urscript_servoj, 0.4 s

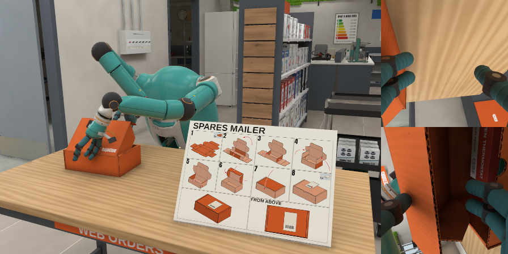R joints 151 27 -122 135 34 -92 -31, 494 7 148, 94 12 -31, -31 -3 -95, 58, tips 0 -44 143, 12 31 147, -12 31 147. L joints 102 34 -45 54 -102 75 45, 720 27 93, 27 -44 -86, 96 21 19, 66, tips 0 42 145, 12 -41 147, -12 -41 147. Torso joints 381. Base. Camera 1609 985 501, -85 -48 -24, -49 87 -1
servoj([2.6276, 0.4759, -2.1262, 2.3571, 0.5886, -1.6070, -0.5342]) # right
rq_move(137) # right
set_thumb([0.000, -0.044, 0.143]) # right
set_index([0.012, 0.031, 0.147]) # right
set_middle([-0.012, 0.031, 0.147]) # right
servoj([1.7805, 0.5890, -0.7855, 0.9339, -1.7775, 1.3115, 0.7847]) # left
rq_move(122) # left
set_thumb([0.000, 0.042, 0.145]) # left
set_index([0.012, -0.041, 0.147]) # left
set_middle([-0.012, -0.041, 0.147]) # left
set_torso([0.381])
set_base([0.000, 0.000, 0.0000])

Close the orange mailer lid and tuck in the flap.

servoj([2.6195, 0.5025, -2.1189, 2.3461, 0.6094, -1.5334, -0.5668]) # right
rq_move(154) # right
set_thumb([0.000, -0.035, 0.145]) # right
servoj([1.7800, 0.5882, -0.7859, 0.9332, -1.7787, 1.3091, 0.7847]) # left
rq_move(120) # left
set_index([0.012, -0.043, 0.146]) # left
